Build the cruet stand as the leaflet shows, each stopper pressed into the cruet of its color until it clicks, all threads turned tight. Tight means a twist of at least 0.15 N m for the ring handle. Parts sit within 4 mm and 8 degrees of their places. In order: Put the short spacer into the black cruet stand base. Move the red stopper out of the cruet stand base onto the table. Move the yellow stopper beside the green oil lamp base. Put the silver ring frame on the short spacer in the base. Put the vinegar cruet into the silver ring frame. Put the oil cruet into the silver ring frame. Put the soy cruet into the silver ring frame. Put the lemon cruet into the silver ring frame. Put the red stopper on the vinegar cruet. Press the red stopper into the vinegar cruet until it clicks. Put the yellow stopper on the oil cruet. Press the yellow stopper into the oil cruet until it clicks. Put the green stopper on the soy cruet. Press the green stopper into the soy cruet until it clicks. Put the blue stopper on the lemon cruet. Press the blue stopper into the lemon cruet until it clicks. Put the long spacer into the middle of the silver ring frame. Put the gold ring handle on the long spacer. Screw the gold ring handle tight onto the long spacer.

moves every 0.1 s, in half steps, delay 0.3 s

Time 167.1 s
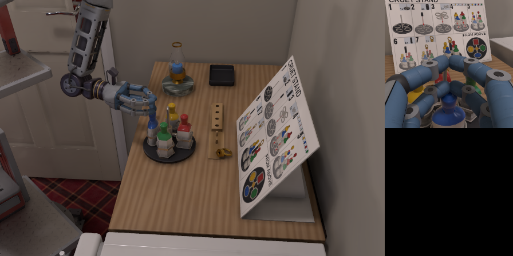C539 R468669484594509468468497405000t518494646i518507646m482507647r482494647e434572519

R498498501499500503500t500500499i500499499m500497498r500501498
R496492502500498504500t500491501i500508501m500508500r500491500
R496482511501492506500t500482501i500518501m500519500r500480500
R496472524502484513500t500481501i500520501m500522501r500478501
R492468542500472522500m500516500
R487472558500460531500i500507500r500492500
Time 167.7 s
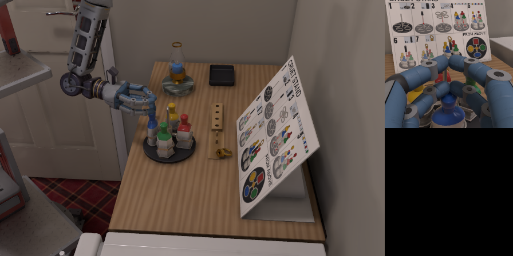C539 R468669485594510468468497405000t518493645i518507646m482507646r482494646e433571520

R481488570502452539500m500502500r500498500
R477508579503444546500
R475528580503442546500m500499500r500501500
R479544569501444542500t500501500
R487552554499452534500i500499500
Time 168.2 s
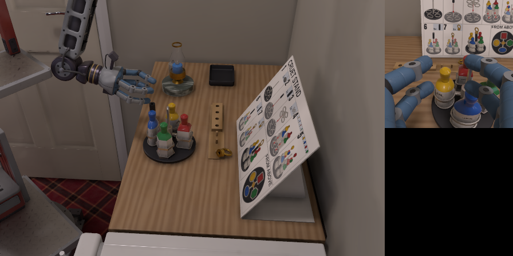C539 R465663497595531494495493400038t518473647i518527647m482528647r482472647e430553515

R495552534500462527500m500499500
R501544520500474518500m500498500r500501500
R505534511500486509500
R505520506500494504500m500499500
hold
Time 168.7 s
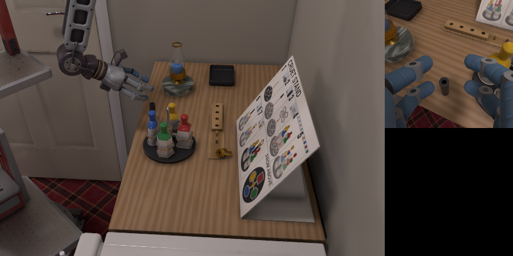C539 R460674513575559530539499408037t518474646i518526647m482527647r482473647e433544503

R502502499
hold
hold
R503504501
R508510503
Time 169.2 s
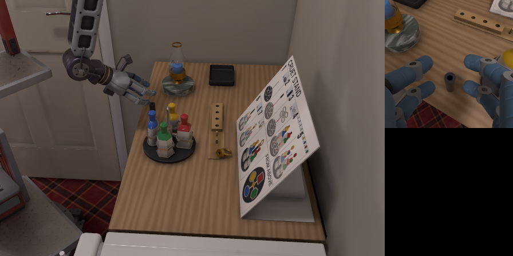C539 R461679515570562535544500410036t518474646i518526647m482526647r482474647e435547500

R513522504
R517530507
R518536509
R518532509499500498500
R514526506
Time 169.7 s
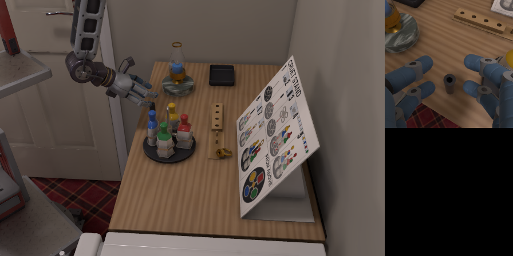C539 R463682516570562535544500410036t518474646i518526647m482526647r482474647e436549500

R511516504
R505508502
hold
hold
Rm500490500r500508500
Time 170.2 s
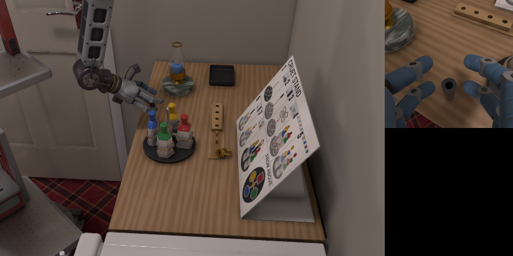C539 R466688517570562535544500410036t518474646i518526647m482526647r482474647e438556502

Rm500487501r500513501
Rm500487501r500513501
Rm500488500r500513500
Rm500490498r500512498
Rm500483496r500518496
Rm500482495r500518495
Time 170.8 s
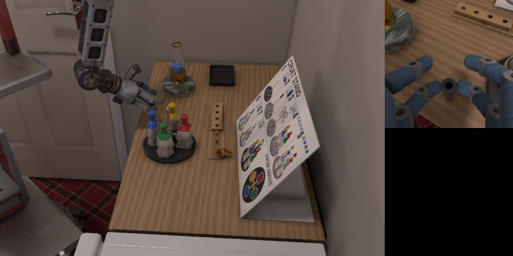C539 R466688518570562535544500410036t518474646i518526647m482516648r482483648e438556502

hold
R500502500
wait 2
R500492500
R499478498
R503454492
R504432485
R506408468
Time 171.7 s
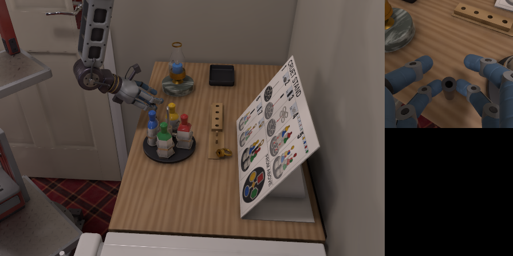C539 R466688517570562535544500410036t518474646i518526647m482515650r482485650e438555502

R506396454502498499500
R509394433
R510400417
R512412402
R512424395
